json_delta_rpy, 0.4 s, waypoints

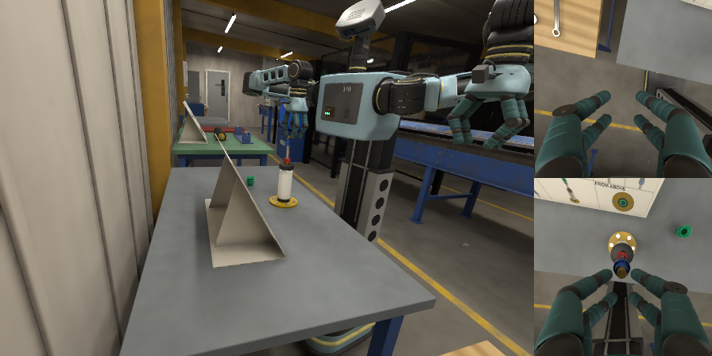R 286 -39 280, 0 -1 -100, -4 -100 1, 23, tips 18 -21 131, 19 18 132, -19 16 131, -19 -16 131. L 218 498 351, 0 0 -100, 0 -100 0, 32, tips 19 24 131, 19 -24 131, -19 -24 131, -19 24 131. Base. Camera 817 717 401, -47 -83 -31, -88 47 6

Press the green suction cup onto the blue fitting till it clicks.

{"right": {"position": {"x": 0.0, "y": -0.9, "z": 9.7}, "grip": 0.32, "thumb": {"thumb_x": 0.0, "thumb_y": -10.3, "thumb_z": -0.4}, "index": {"index_x": 0.0, "index_y": 13.4, "index_z": -1.1}, "middle": {"middle_x": 0.0, "middle_y": 15.2, "middle_z": 0.0}, "ring": {"ring_x": 0.0, "ring_y": -15.6, "ring_z": -0.1}}, "left": {"position": {"x": 0.0, "y": 0.1, "z": -0.1}, "thumb": {"thumb_x": 0.0, "thumb_y": 0.8, "thumb_z": 0.0}, "index": {"index_x": 0.0, "index_y": -0.6, "index_z": 0.0}, "middle": {"middle_x": 0.0, "middle_y": 0.6, "middle_z": 0.0}, "ring": {"ring_x": 0.0, "ring_y": 0.0, "ring_z": -0.2}}, "base": {"forward": 0.2, "left": 0.0, "turn_left": 0.0}}
